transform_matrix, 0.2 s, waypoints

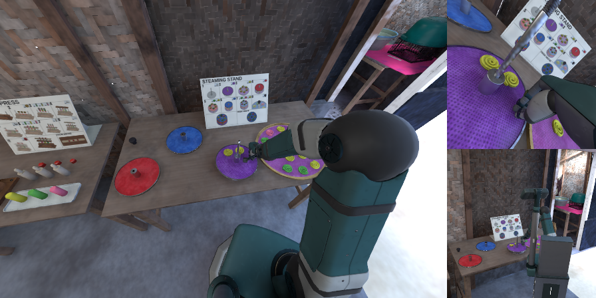R 475 250 47, -1 -1 -100, 87 49 -1, 0, tips 9 40 124, 20 46 124, 5 51 125. Base. Head 24 53. Camera 7 203 709, 55 25 -80, 41 -91 0
matrix: -0.492 0.871 -0.006 0.475 0.871 0.492 -0.006 0.250 -0.002 -0.008 -1.000 0.047; gripper: 0.000; thumb: 0.009 0.040 0.124; index: 0.020 0.046 0.124; middle: 0.005 0.051 0.125
base: 0.000 0.000 0.000
head: 0.422 0.921

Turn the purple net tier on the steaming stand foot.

matrix: -0.489 0.872 -0.002 0.475 0.872 0.489 -0.003 0.250 -0.001 -0.003 -1.000 0.048; thumb: 0.015 0.047 0.122; index: 0.020 0.043 0.123; middle: 0.005 0.046 0.124
